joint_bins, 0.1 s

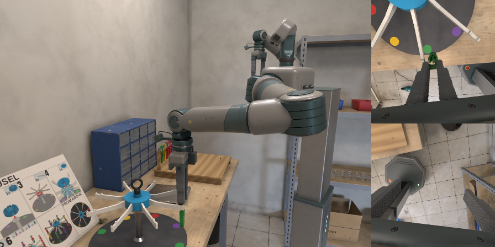R joints 134 67 -85 126 -46 114 -111, 337 -352 548, 0 0 -100, 0 -100 0, 128. L joints 94 130 -105 126 81 -83 20, 150 639 173, 0 0 -100, 40 -92 0, 15. Torso joints 893. Base. Camera -336 1221 571, 62 -76 -19, -78 -63 0

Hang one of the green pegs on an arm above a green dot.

128 128 128 128 128 128 128 255 128 128 128 127 128 128 127 0 128 128 128 128
